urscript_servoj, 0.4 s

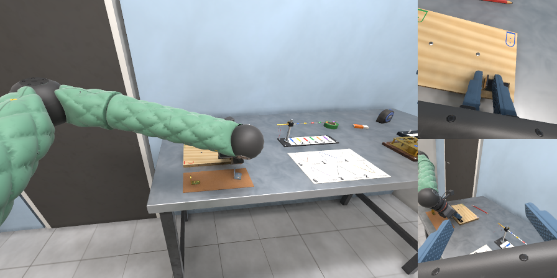R joints -4 59 56 126 121 -67 139, 486 -540 310, 67 74 -7, 70 -60 39, 110. L joints 102 14 -99 120 -129 93 108, 662 -152 33, 73 0 -68, 0 -100 0, 16. Torso joints 466. Camera 146 -20 401, 86 -9 -50, -11 -99 -1
servoj([-0.0689, 1.0231, 0.9809, 2.1919, 2.1131, -1.1700, 2.4215]) # right
rq_move(0) # right
servoj([1.7737, 0.2516, -1.7266, 2.1019, -2.2436, 1.6164, 1.8885]) # left
rq_move(217) # left
set_torso([0.466])

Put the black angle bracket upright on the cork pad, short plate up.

rq_move(255) # left
